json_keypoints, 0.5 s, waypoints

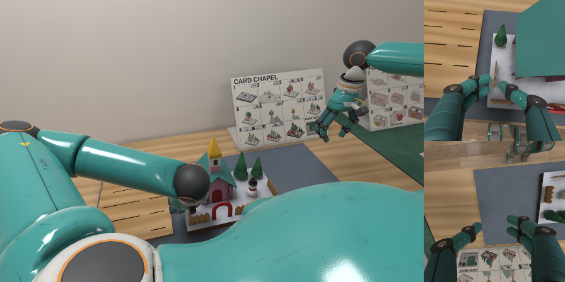R 426 -336 1022, 0 0 -100, 3 100 0, 42, tips 0 -30 145, 12 29 147, -12 29 147. L 371 132 906, 51 2 -86, 3 -100 -1, 13, tips 0 15 146, 12 -14 147, -12 -15 147. Base. Camera -69 156 1429, 80 -18 -58, -24 -97 -3
{"right": {"points": [425.7, -335.3, 1142.2, 425.3, -366.4, 1022.3, 427.4, -304.9, 1022.1], "thumb": [0.0, -29.7, 145.2], "index": [11.5, 28.9, 146.8], "middle": [-11.5, 28.9, 146.7]}, "left": {"points": [309.6, 129.4, 1009.2, 371.7, 115.5, 906.1, 370.7, 148.6, 906.4], "thumb": [0.0, 15.4, 145.5], "index": [11.5, -14.4, 146.5], "middle": [-11.5, -15.3, 146.7]}, "base": [0.0, 0.0, 0.000]}

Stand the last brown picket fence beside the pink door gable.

{"right": {"points": [425.8, -335.3, 1141.9, 425.2, -366.7, 1022.0, 427.3, -304.8, 1021.8], "thumb": [0.0, -29.6, 145.2], "index": [11.5, 29.0, 146.8], "middle": [-11.5, 28.7, 146.6]}, "left": {"points": [376.9, 162.0, 1101.6, 410.3, 147.3, 986.1, 409.3, 180.5, 986.4], "thumb": [0.0, 15.5, 145.5], "index": [11.5, -14.1, 146.5], "middle": [-11.5, -15.3, 147.2]}, "base": [0.1, 0.0, 0.000]}
